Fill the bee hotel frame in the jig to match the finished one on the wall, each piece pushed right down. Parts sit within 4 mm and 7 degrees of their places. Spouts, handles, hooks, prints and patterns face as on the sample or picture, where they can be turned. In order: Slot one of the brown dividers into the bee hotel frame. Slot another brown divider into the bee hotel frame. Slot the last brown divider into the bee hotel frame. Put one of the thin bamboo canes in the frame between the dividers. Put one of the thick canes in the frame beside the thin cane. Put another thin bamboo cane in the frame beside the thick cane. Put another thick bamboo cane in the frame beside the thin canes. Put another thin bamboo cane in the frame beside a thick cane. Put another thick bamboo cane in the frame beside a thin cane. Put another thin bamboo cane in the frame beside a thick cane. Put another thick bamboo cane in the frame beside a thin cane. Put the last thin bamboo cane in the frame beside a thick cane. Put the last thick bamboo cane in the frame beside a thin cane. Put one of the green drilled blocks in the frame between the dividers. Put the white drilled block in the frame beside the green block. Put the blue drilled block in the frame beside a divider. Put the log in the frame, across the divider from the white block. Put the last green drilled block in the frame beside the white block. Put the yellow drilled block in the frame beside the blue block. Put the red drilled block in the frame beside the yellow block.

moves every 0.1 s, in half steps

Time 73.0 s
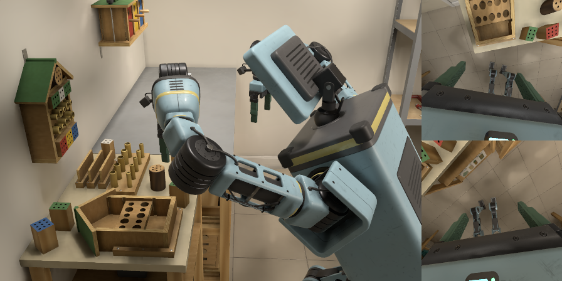C527 R542653593500600500546500589110e595617645 L476645518500600501546499589110e492616447

hold
B501499499
B505496497
B511491494
B517486491
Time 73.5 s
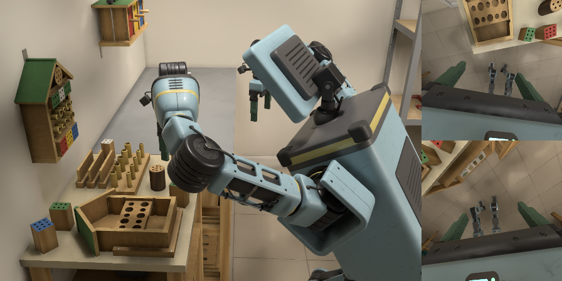C527 R542652596500600500546500589110e595617647 L475645521500600501546499589110e491616450

B522482488
B526478485
B530474482
B534471480
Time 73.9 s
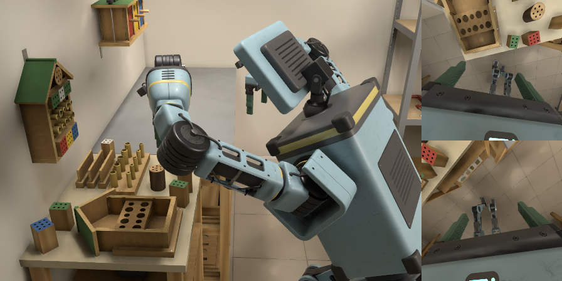C527 R540653612500600500550500586110e596617661 L471645540500600501550499586110e483616469

B537468479
B541465477
B542464475
B544462474
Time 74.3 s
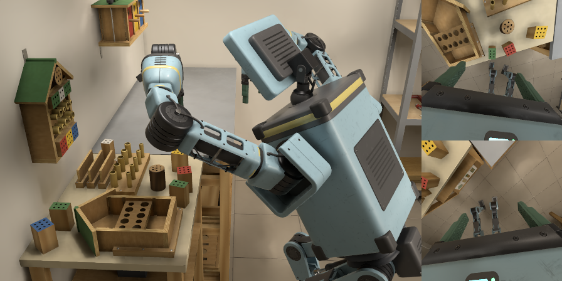C527 R539653638500600500556500583110e598617683 L465645571500600501556499583110e472616499

B545461474
B546461474
B545461473
B544462474
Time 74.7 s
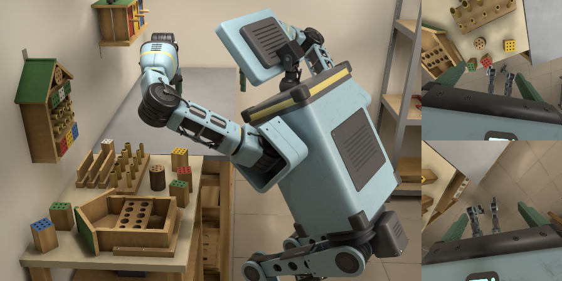C527 R540653668500600499563500578110e603617708 L461645607500600500563499578110e462616534

B542464475
B540466477
B538468478
B535471480
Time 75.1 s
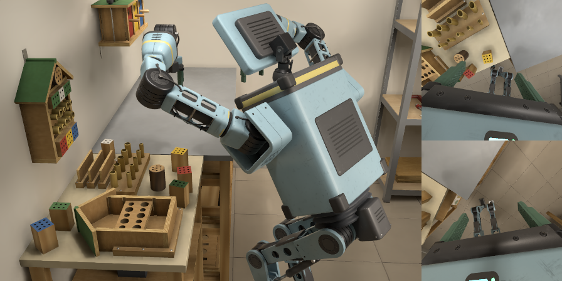C527 R543653694500600499568500573110e609617730 L460645639500600500568499573110e456616567

B530474482
B526478485
B521482488
B517486491
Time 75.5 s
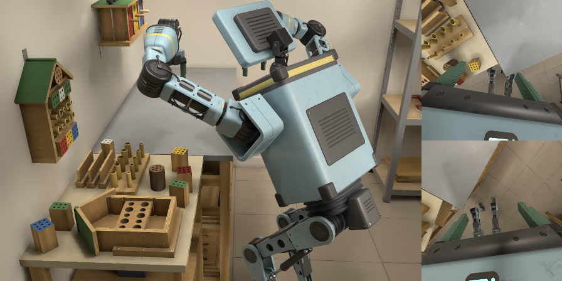C527 R546653712500600499571500570110e613617744 L461645661500600500571500570110e453616588

B512490493
B506495496
hold
hold
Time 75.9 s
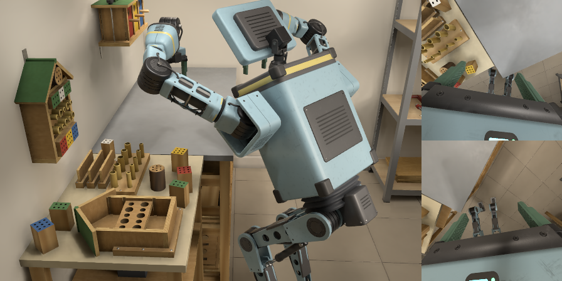C527 R548653717500600499572500569110e615617748 L461645667500600500572500569110e453616594

hold
hold
hold
R500496500e493510505 L500496500e495506506
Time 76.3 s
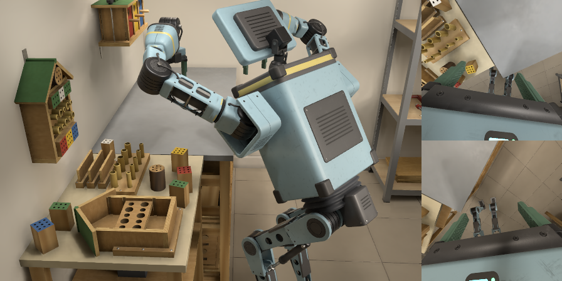C527 R547653716500600499572500569110e615617747 L461645666500600500572499569110e453616594

R501482498e480524514 L501482498e488518514
R501468498e470526517 L501466498e485518521
R500456500e466516513 L500454500e489508522
R500448500502500501500e467504508 L500448500502500501500e497488519
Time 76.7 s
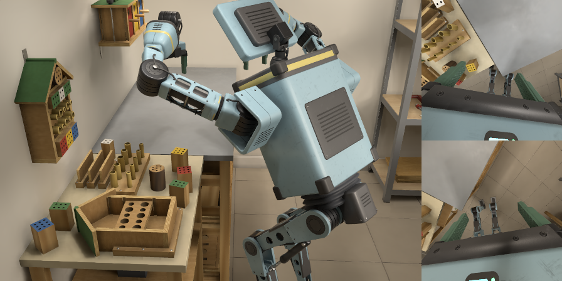C527 R548647716500600500572500569110e609621750 L461640666500600501572499569110e450618598

R501450498e477492502 L501452498e503470508
R501462498e489480498 L501460498e504466501
R500462500e498468496 L500462500e506462500
R499462502e502462494 L499462502e506460500
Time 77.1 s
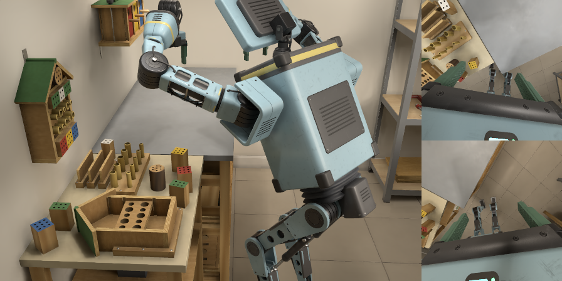C527 R548637716499600500573500569110e606617750 L461630666500600501572499569110e451611599

R500464500e502462494 L500464500e506462500
R500466500e502464494 L502466501e506464500
R499472502498500499500e504468495 L499472502e504468498
R499486502e505476497 L499488502498500499500e503476497
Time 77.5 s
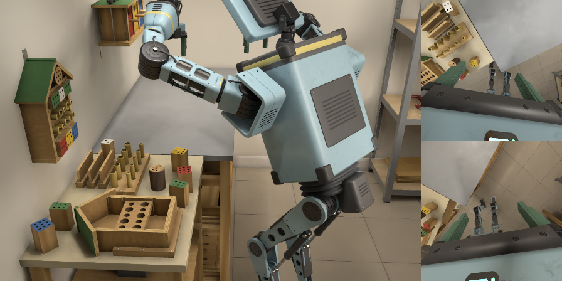C527 R548629716499600500572500569110e607610749 L461622666500600501572499569110e452603599

R499500502 L499500502
L499506502
hold
hold
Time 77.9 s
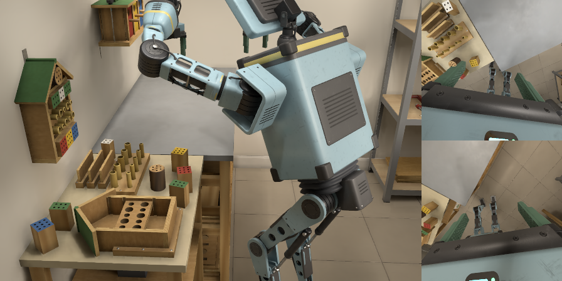C527 R547629716500600500572500569110e608609749 L461622667500600500572499569110e452602598

hold
L498506493500494500460
L493514486500488500460e495498478
L485526477500478500460e494496461
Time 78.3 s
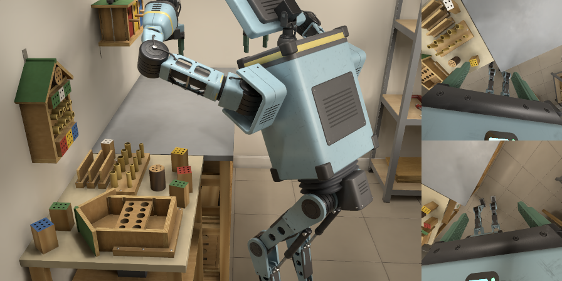C527 R548629716500600500572500569110e608608749 L460623665500600500569500572086e452602596

L482534469500470500460e495494451
L479546463500466500460e496496444
L477544462500464500468e498494441
R500498500 L478546461500462500500e496506446
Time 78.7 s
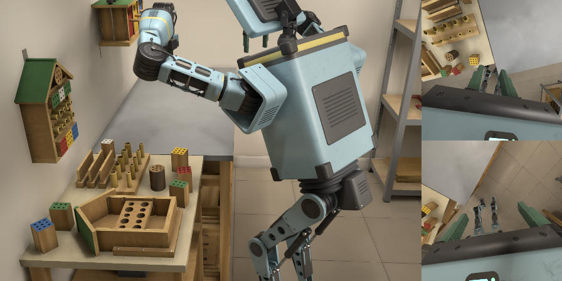C527 R548629716500600500572500569110e608608749 L456632658500600500550500587028e451601585

L480546459500462500500e493518452
L477546459500462500500e493524452
L476546461500462500500
L478548461500462500500
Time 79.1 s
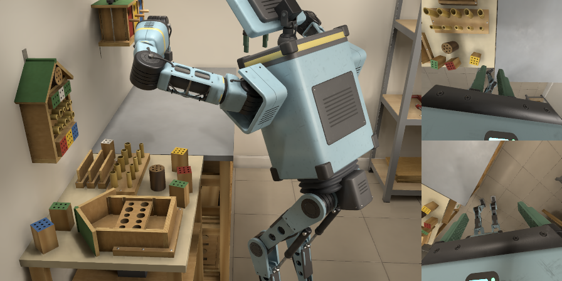C527 R548629716500600500572500569110e608608749 L451642649500600500523500597025e450606574

L478548461500462500500
L477548459500462500500
L478546461500462500500
L478546461500462500500
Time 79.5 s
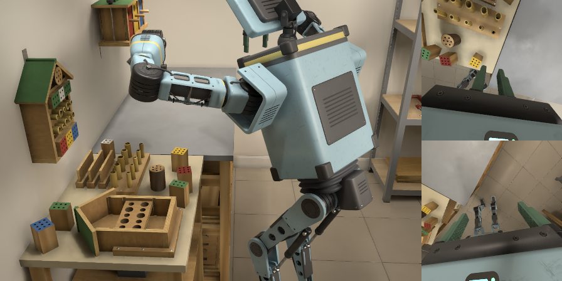C527 R548629716500600500572500569110e608608749 L447651642500600501497499600025e450612565

L478546461499462502500
L478548461500462500500
L478548461500464500500
L476546461500464500500
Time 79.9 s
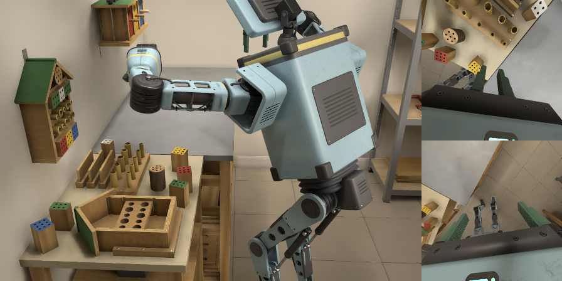C527 R548629716500600500572500569110e608608749 L442663632500600500466500594025e451618556

L476546461500462500500
L478548461500462500500
L478548461499462502500
L478546461499462502500
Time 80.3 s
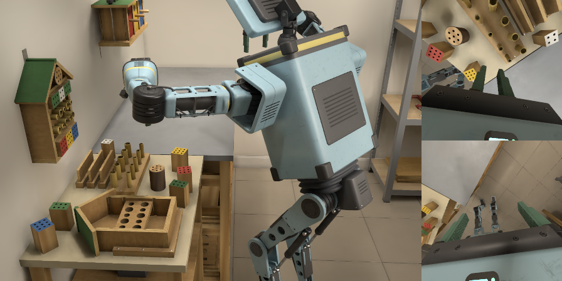C527 R548629716500600500572500569110e608608749 L438672624500600500444500583025e454623549

L478548461500462500500
L477548459500462500500
L474546462500462500500
L468542467500462500500
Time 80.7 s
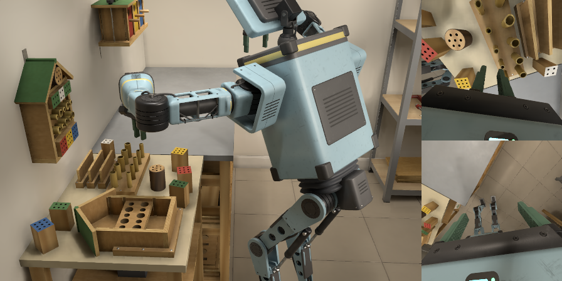C527 R548629716500600500572500569110e608608749 L432684615500600500420500560025e457627542

L461536475502462501500
L450532481500462503500
L440526491499464502500
L424518503500462500500
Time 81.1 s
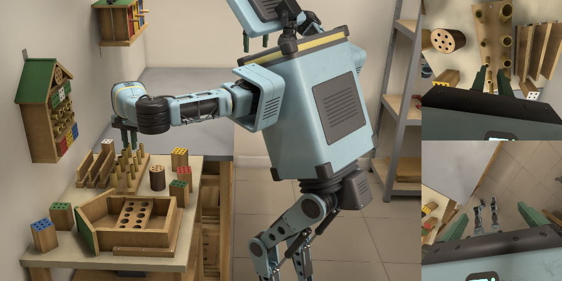C527 R548628716500600500572500569110e608608749 L421691611500600500406500535025e456628543

L410512513500462500500e476488550
L408518519500466500500
L414524521499470502500
L443532514499480502500
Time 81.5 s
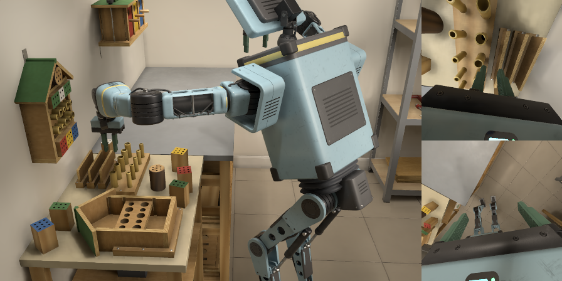C527 R548629716500600500572500569110e608608749 L404694613501600500401501512025e451627556

L474532506502492501500
L494522500502498501500
hold
L502502501
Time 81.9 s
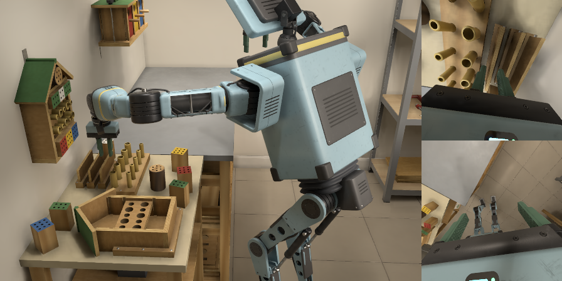C527 R548628716500600500572500569110e608608749 L399700614500600500400500505025e450629559

hold
hold
hold
L500512500
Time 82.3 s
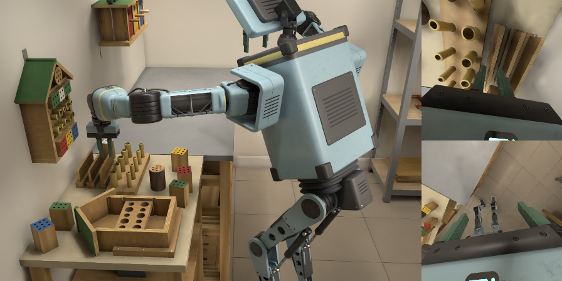C527 R548629716500600500572500569110e608608749 L399700615500600500400500505025e450629559

L500522503
L500528503
L499524502
L500516500
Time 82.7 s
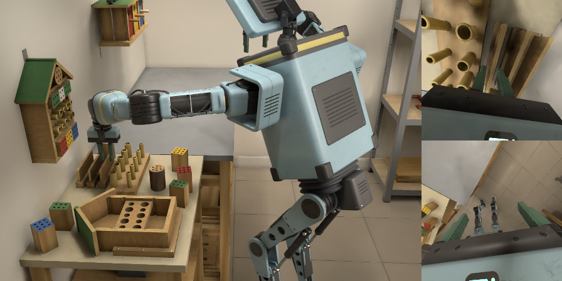C527 R548629716500600500572500569110e608608749 L399705615500600500400500505025e449630560

hold
hold
L500498500500500500475
hold
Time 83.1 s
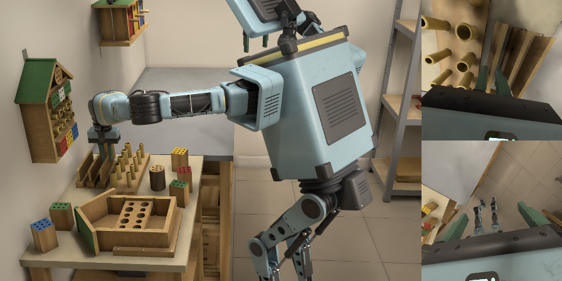C527 R548629716500600500572500569110e608608749 L399706615500600500400500505011e449631560

hold
hold
L500498500
L500488500
L499470502
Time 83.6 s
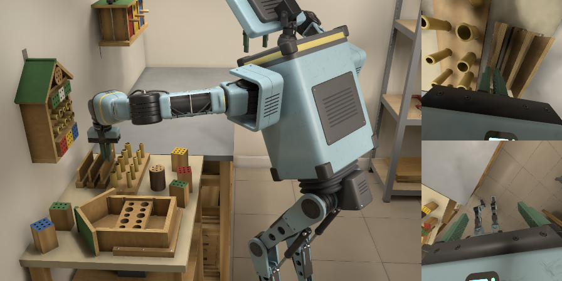C527 R547629716500600500572500569110e608608749 L399705615500600500400500505008e449630560

L499442502
L500418500
L503404500e505470488
L510402498e505468488
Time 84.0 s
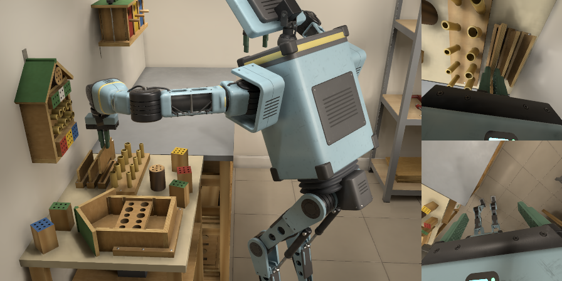C527 R548628716500600500572500569110e608608749 L399689615500600500400500505008e450626558

L538418490e510478469
L570444483e518492445
L589470473
L595490466
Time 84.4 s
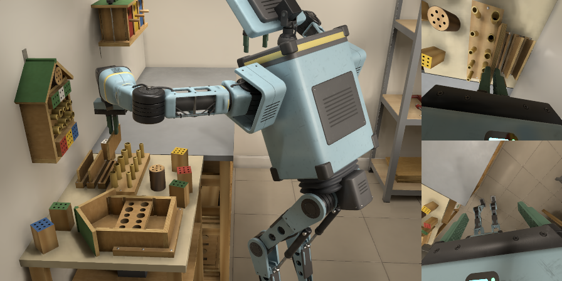C527 R548629716500600500572500569110e608608749 L412676612499600500400499506008e454624547

L590498450
L581500435
L566500420
L555502408
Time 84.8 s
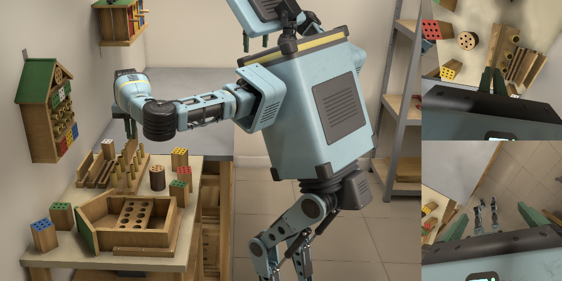C527 R548629716500600500572500569110e608608749 L429675599500600500400499506008e464629531

L543502400
L535500398e574544435
L529500398498498499500e575542440
L530502400e581522443
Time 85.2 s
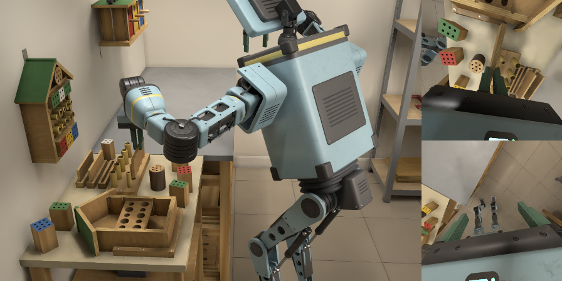C527 R547628716500600500572500569110e608608749 L438675577500600501400500505008e481638516

L530502397e588502443
L527496397
L527500397e596460453
L530502397e598442460
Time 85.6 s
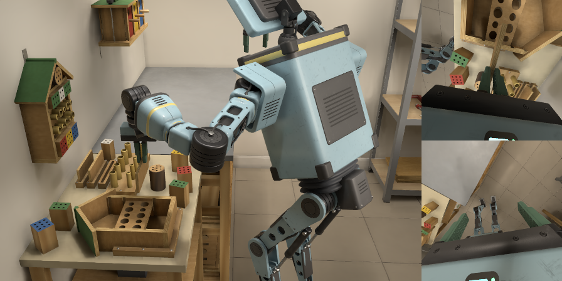C527 R548628716500600500572500569110e608608749 L443676558500600501400500505008e500636505

L529498398
L528502400
L525520409
L522534424e556510493
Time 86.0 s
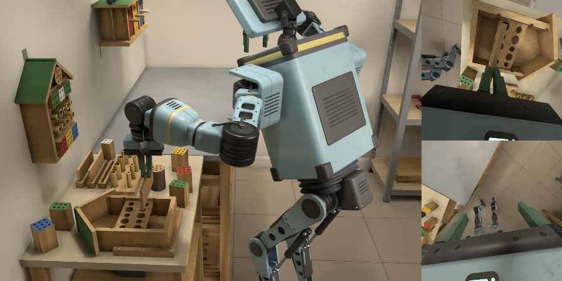C527 R548628716500600500572500569110e608608749 L450677536500600501400500505008e519631500

L512538455e532514496
L503532484e511510499
L498520499
L500508503
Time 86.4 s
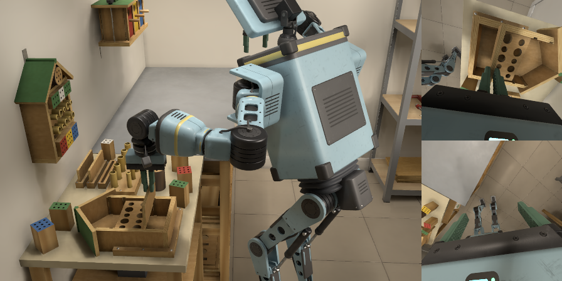C527 R547629716500600500572500569110e608608749 L452684528500600500400500505008e523633500

hold
L500502500
hold
L500500500
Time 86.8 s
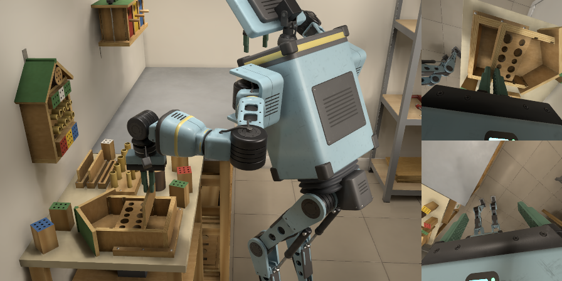C527 R548628716500600500572500569110e608608749 L452685528500600500400500505008e523633500

hold
hold
L497506500500502497500
L496514499
L496518499500500497500
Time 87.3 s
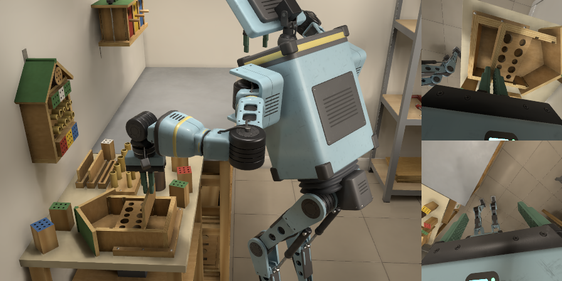C527 R548629716500600500572500569110e608608749 L452686528501600500400501505008e522633500

L497520500
L498518499
L501514498
L501510498
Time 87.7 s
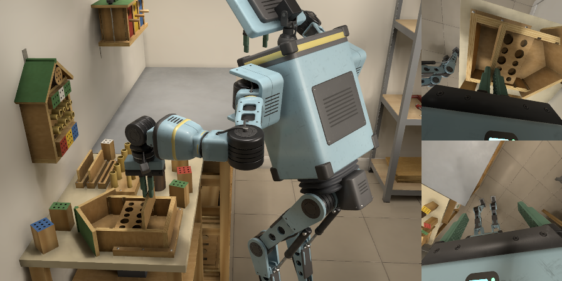C527 R548629716500600500572500569110e608608749 L451689528501600500400501505008e522633500

hold
L500506500
hold
L501508498
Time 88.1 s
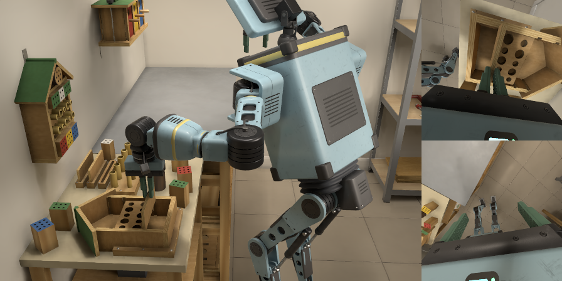C527 R548629716500600500572500569110e608608749 L451690528502600500400502505008e522633500

L501516498e503510500
L501528498e499514502
L501546498e496512502
L501562498500502497500e493514502
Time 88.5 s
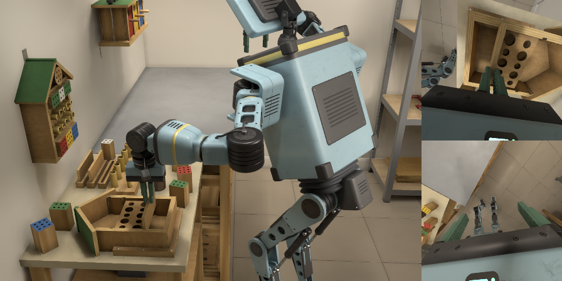C527 R548628716500600500572500569110e608608749 L451696528502600500400502505008e522635500

L501564498e493516502
L501556498
L501542498
L503530500
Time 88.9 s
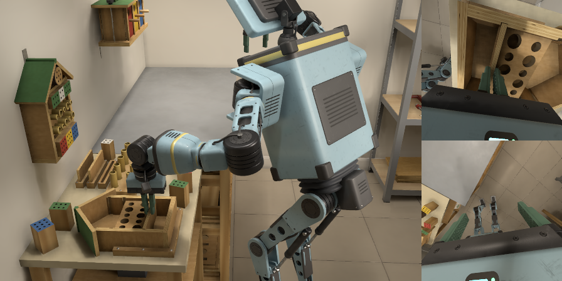C527 R548629716500600500572500569110e608608749 L451705528502600500400502506008e520637500

L503518500
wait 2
L503506500
L503502500501500498510
L503500500501500498507
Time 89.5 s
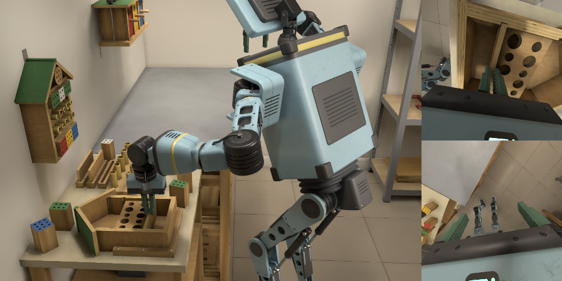C527 R548629716500600500572500569110e608608749 L451705528502600500400502506008e521637500

hold
hold
L500496500
L500484500
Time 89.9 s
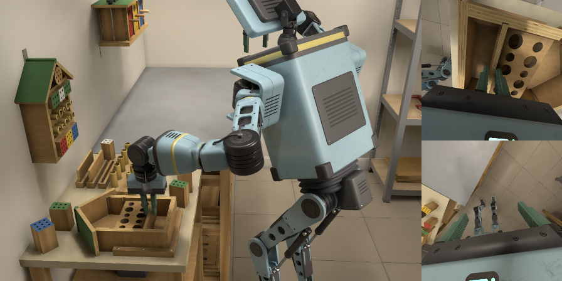C527 R548628716500600500572500569110e608608749 L451705528502600500400502506015e521637500

L497470503e500496500
L492450519e489494501
L484440544500500500510e471492504
L472456573e441494510
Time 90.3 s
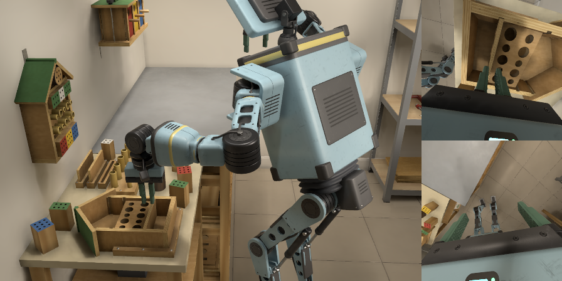C527 R548628716500600500572500569110e608608749 L450695533502600500400502506017e518636500

L462482594e420496516
L457494603499500502500e407496526
L457500605e403498533
L459502607502500501500e407498539
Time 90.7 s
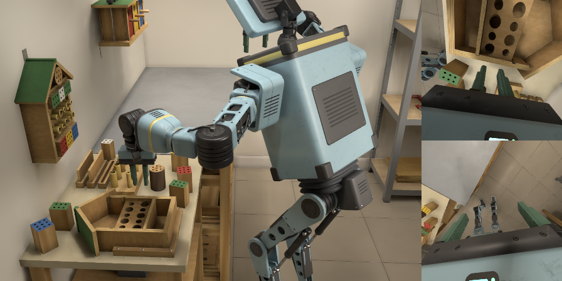C527 R547629716500600500572500569110e608608749 L442693551502600499400502506025e499635505

L459500607e410494544
L460502605
L458500604
L457500605500500503500
